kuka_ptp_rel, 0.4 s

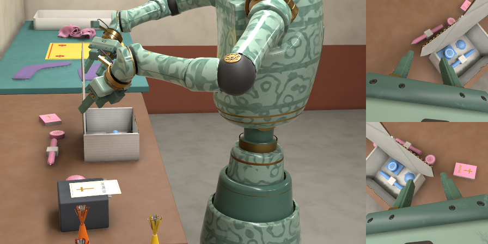R joints 67 59 -76 110 79 -46 -161, 534 -192 196, 50 50 -71, 71 -71 0, 55. L joints 57 57 -62 109 81 -53 -164, 537 195 195, 49 -50 -71, -71 -70 0, 55. Torso joints 346. Base. Camera 525 1687 667, -15 -93 -33, -99 15 3

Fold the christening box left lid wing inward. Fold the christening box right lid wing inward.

R: PTP_REL {A1 -1.85, A2 -6.33, A3 -0.77, A4 -6.35, A5 -3.88, A6 1.89, A7 -0.14}
L: PTP_REL {A1 -0.97, A2 -6.35, A3 -1.29, A4 -5.75, A5 -4.41, A6 1.38, A7 -0.20}
